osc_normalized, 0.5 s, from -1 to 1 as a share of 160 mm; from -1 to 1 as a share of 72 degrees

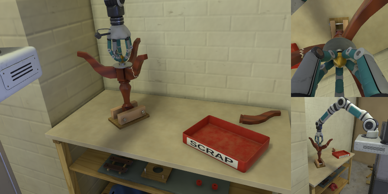R 677 -167 326, 0 0 -100, 98 -20 0, 25, tips 0 -20 146, 20 -6 147, 12 18 147, -11 15 148, -19 -7 147. Base. Camera -367 -483 626, 89 19 -42, 17 -98 -8

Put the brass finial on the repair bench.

[-0.002, -0.002, 0.002, 0.001, 0.003, 0.767, 0.91, 0.000, 0.115, -0.089, -0.146, 0.041, -0.143, -0.090, -0.126, -0.151, 0.092, -0.123, -0.153, 0.142, 0.058, -0.140, 0.000, 0.000, 0.000]
